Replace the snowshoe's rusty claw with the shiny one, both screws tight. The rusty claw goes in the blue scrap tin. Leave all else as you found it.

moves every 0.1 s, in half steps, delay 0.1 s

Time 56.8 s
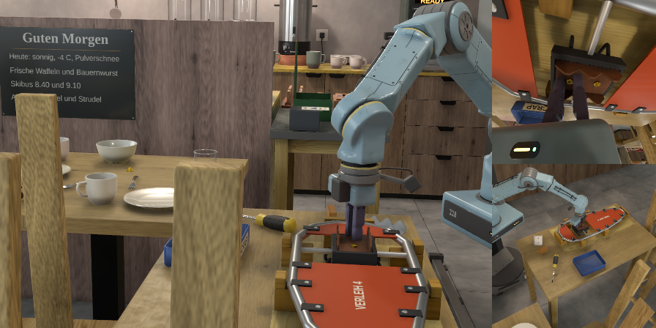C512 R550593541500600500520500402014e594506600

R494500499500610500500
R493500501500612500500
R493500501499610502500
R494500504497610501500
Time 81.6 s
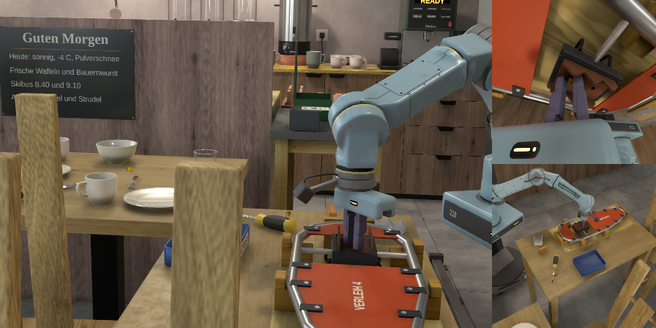C512 R547594532500600500444501583010e609517579

R502500496500468500500
R500500496499434502500
R500500496499404502500
R500502496502390501500
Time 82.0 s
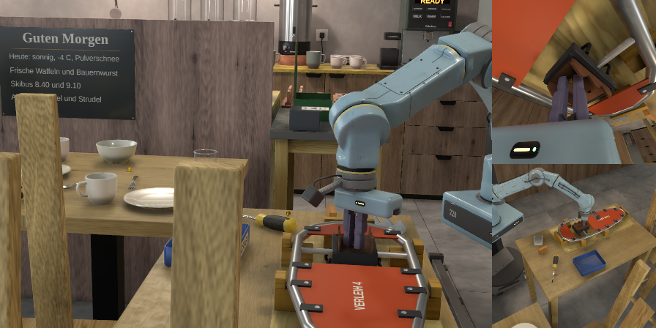C512 R547594531500600499413500549008e607516581

R500502496502388501500
R500502496502390501500
R500502496502386501500
R501502498502388501500
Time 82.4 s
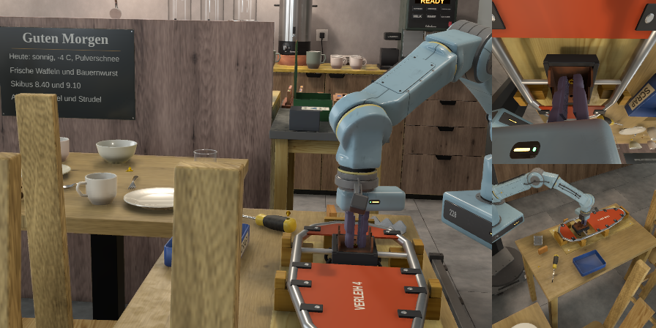C512 R548593530500600499403500478008e604515583

R501502498502388501500
R501502498502390501500
R503502499502388501500
R503502499500388500500e477498522
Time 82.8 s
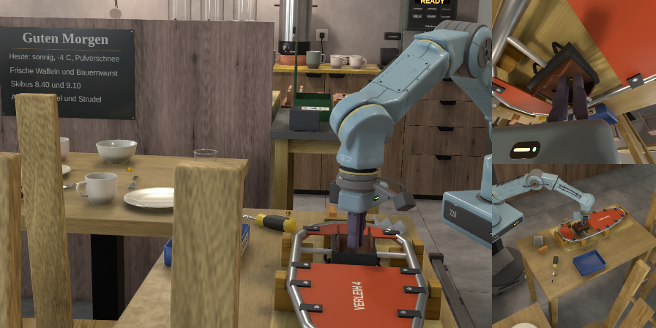C512 R548593530500600500452500412008e600514587

R503502499500390500500
R503504499499390502500
R504504500501388503500
R504504500502390501500
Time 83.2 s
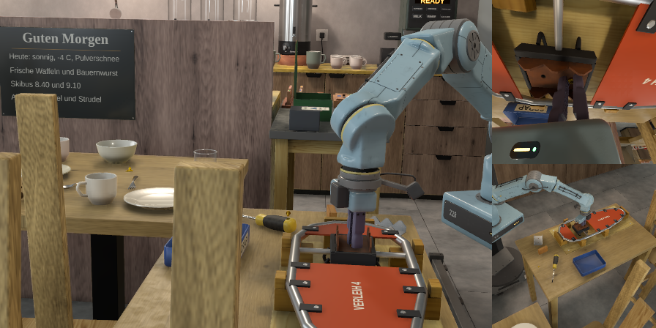C512 R549593531500600499534499406008e595514592

R503504499500394500500
R502504501500394500500
R502504501500394500500
R503504499500392500500
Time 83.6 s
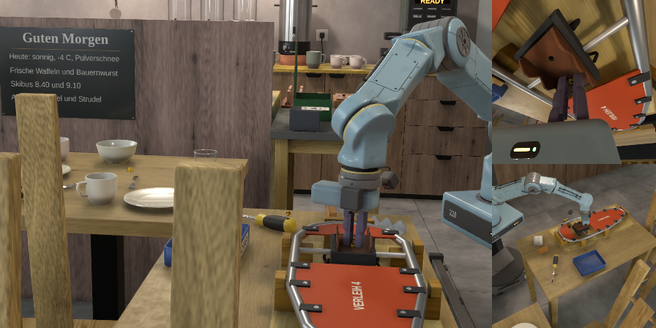C512 R549593532500600500595500469008e591514596

R503504499500394500500
R501504498500392500500
R500504500500394500500
R499504497500396500500
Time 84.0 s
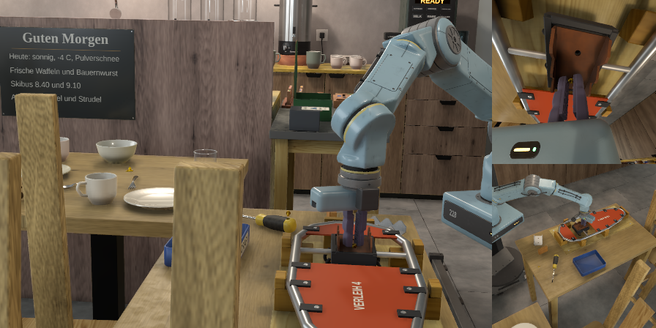C512 R549593532500600500592500539008e589514598

R499504497500398500500
R499504497498398499500
R499504497498398499500e479514514
R499504497500400500500
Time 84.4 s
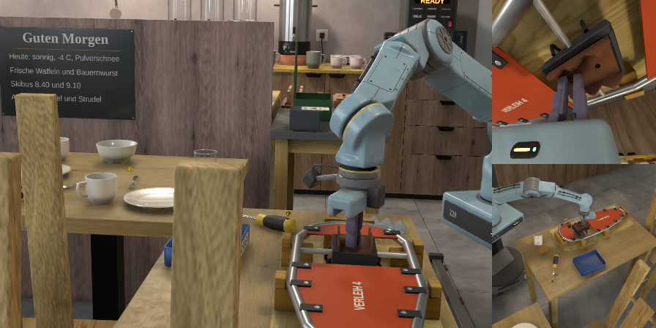C512 R548593532500600500539501592008e586516601

R497506496500398500500e477522511
R497506496501404498500e470532519
R499506497501440498500
Re490514506
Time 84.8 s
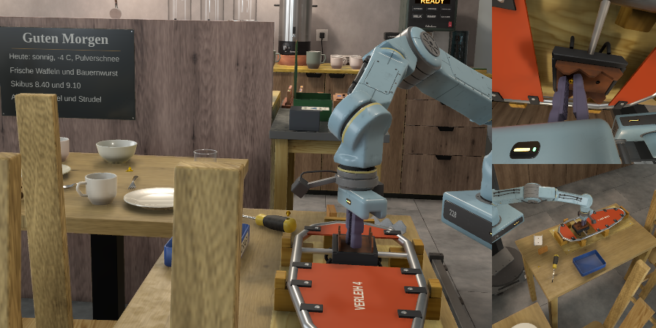C512 R548593532500600499470501595008e581520604

R500506500500498500500
hold
R500506500500502500510
R500506500500502500506
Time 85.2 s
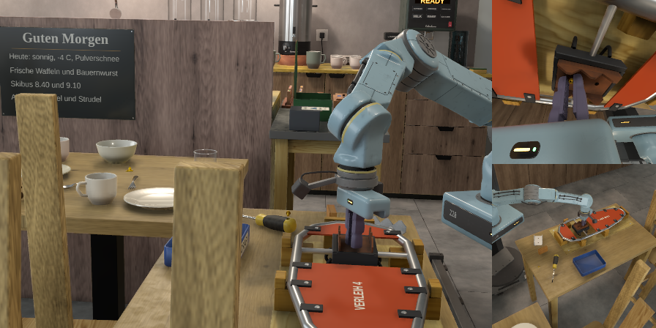C512 R548593532500600499466501594009e579521605

R501506503500508500500
R503506504501542498500e517482489
R504506505501578498500e528472481
R505506503500598500500
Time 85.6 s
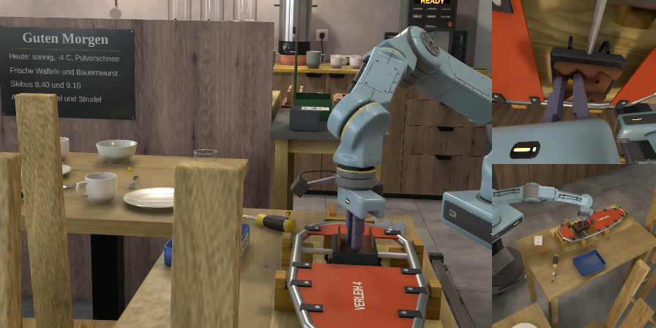C512 R548594532500600500494500600014e582518603

R505500503500602500500
R507500499500602500500
R506500496498600499500
R505500496498604499500
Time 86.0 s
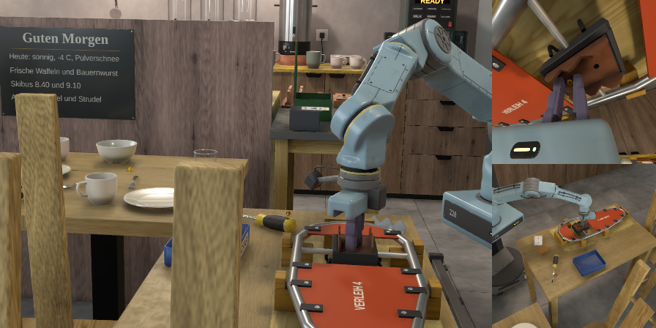C512 R549594532500600499565500576014e586515601

R505500496500606500500
R503498495500604500500
R501498494500606500500
R501500494500608500500
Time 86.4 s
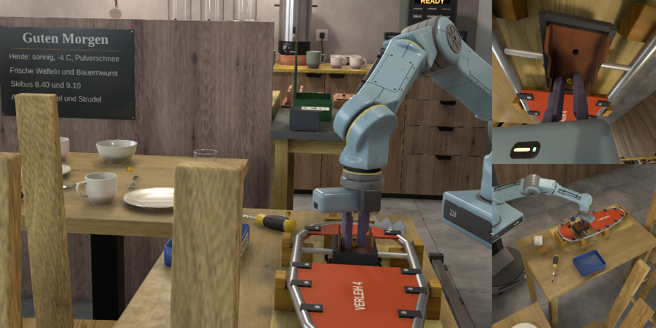C512 R550594532500600500600500505014e590514598

R500500491498606499500
R499500493498606499500
R496500495501608498500
R496500494501612498500e513508484
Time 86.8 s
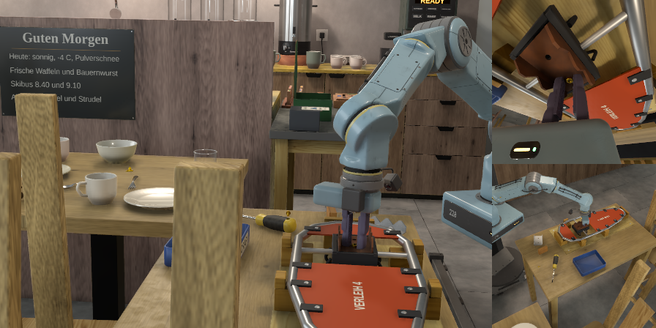C512 R550593530500600500573500432014e594514593

R496500495498612499500
R494500499498608499500
R494498499500610500500
R494500499500610500500
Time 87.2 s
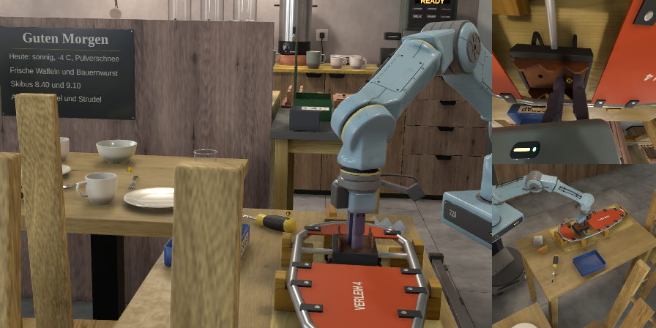C512 R549594529500600499508499400014e596514591

R493500501498612499500
R492500503498612499500
R494500504499612497500
R497500505499612497500
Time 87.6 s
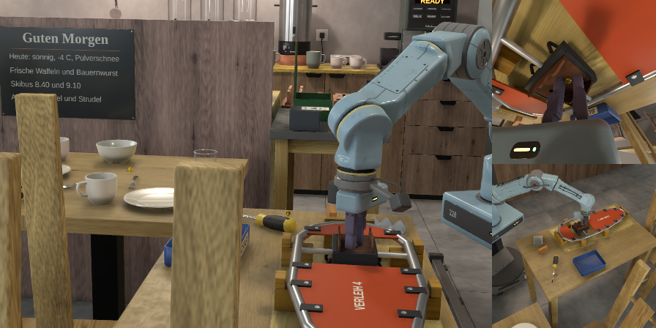C512 R547593530500600499423500436014e600515586

R496500507498610499500
R499500506500610500500
R501500507500612500500
R501502507498612499500
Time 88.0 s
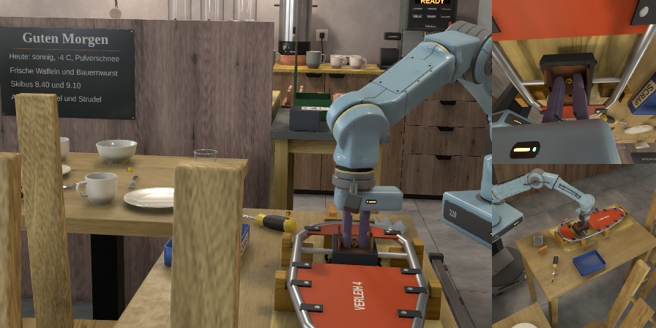C512 R547593531500600500400500504014e603516584

R501500507498612499500
R504500506498604499500
R506500501500576500500
R503500499500546500500
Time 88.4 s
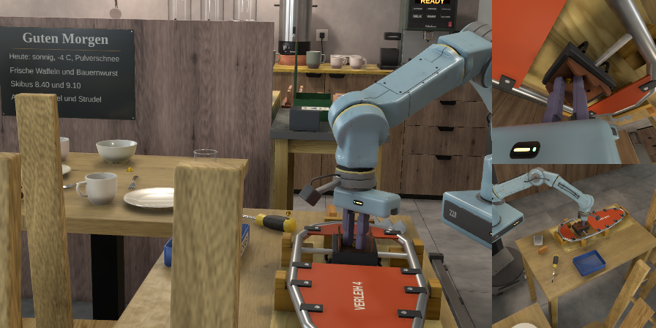C512 R547594532500600499433500574014e608516580

R500500500500522500500
hold
hold
hold
R501500498500498500486
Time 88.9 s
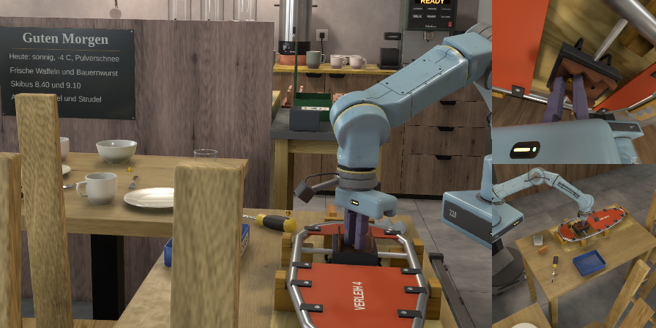C512 R547594532500600500445500584014e610517578

R502500496500496500500
R502500496500486500500
R502500496500468500500
R500500496500434500500
